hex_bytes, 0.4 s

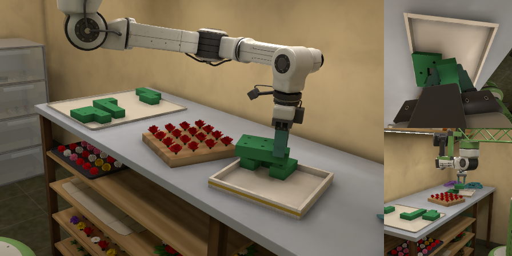R 245 377 938, 0 100 0, -34 0 -94, 44. Base. Camera 484, 1 33 94, 100 -4 0

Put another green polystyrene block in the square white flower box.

AA4AFC8AE8007F6AE8902800800800
